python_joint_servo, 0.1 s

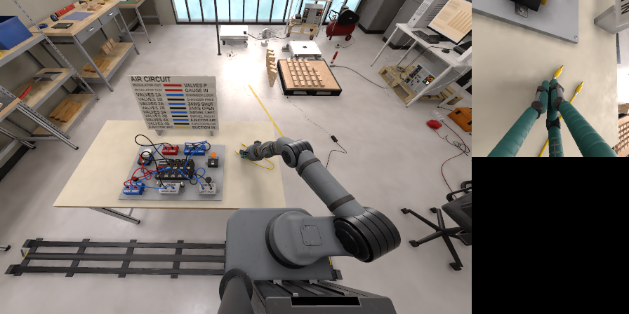R joints 88 -109 90 57 91 16 -33, 602 120 14, 42 41 -81, 53 62 59, 6. Torso joints 922. Base. Head 0 57. Camera 10 168 911, 54 0 -84, 0 -100 0
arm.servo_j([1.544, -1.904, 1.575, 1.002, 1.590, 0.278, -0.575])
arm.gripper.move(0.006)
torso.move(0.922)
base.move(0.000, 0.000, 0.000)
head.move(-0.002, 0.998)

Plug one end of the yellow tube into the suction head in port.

arm.servo_j([1.543, -1.903, 1.591, 0.985, 1.593, 0.277, -0.576])
arm.gripper.move(0.000)
